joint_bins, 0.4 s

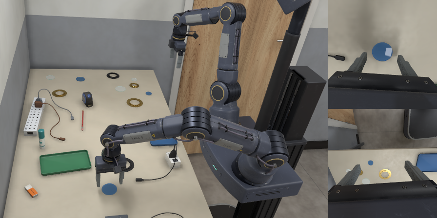R joints 62 -2 -4 97 -9 67 -64, 182 -567 253, 0 0 -100, 0 100 0, 110. L joints -11 70 8 57 -31 63 -59, 611 43 42, 0 0 -100, 100 1 0, 76. Torso joints 510. Base. Camera 805 1022 1058, -30 -78 -55, -95 27 13

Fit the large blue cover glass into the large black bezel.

128 128 128 128 128 128 128 255 128 129 128 128 128 127 128 176 128 128 128 128
